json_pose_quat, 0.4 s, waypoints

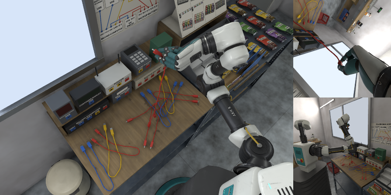R 446 -321 1418, 97 -14 -22, 7 94 -33, 1, tips 16 36 124, 16 58 126, 6 45 63, -10 43 56, -22 42 51. Base. Camera 346 167 1967, 13 -49 -86, -94 -34 5
{"arm": {"position": [0.446, -0.321, 1.418], "rotation": [0.607, -0.076, 0.777, -0.151], "gripper": 0.001, "thumb": [0.016, 0.036, 0.124], "index": [0.016, 0.058, 0.126], "middle": [0.006, 0.045, 0.063], "ring": [-0.010, 0.043, 0.056], "little": [-0.022, 0.042, 0.051]}, "base": [0.000, 0.000, 0.000]}

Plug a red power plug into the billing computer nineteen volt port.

{"arm": {"position": [0.447, -0.320, 1.418], "rotation": [0.606, -0.076, 0.777, -0.151], "gripper": 0.000, "thumb": [0.017, 0.049, 0.119], "index": [0.018, 0.044, 0.121], "ring": [-0.011, 0.043, 0.055], "little": [-0.021, 0.041, 0.051]}}
